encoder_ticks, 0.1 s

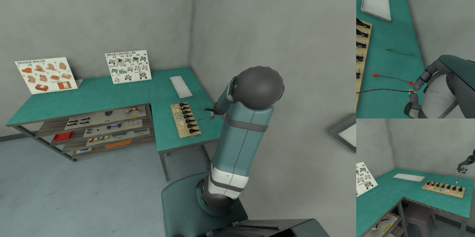R joints 28 20 125 0 10, 504 -216 108, 2 10 -99, 81 -59 -4, 2, tips 17 34 106, 18 58 108, 7 44 68. Torso joints 618. Base. Head -14 49. Camera 16 153 746, 64 -16 -75, -25 -97 0
2371,2274,3471,2049,2160,2,17,34,106,18,58,108,7,44,68,618,0,0,2048,1884,2605

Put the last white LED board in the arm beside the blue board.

2287,2292,3447,2054,2200,0,17,36,105,19,54,106,7,44,68,618,0,0,2048,1884,2605
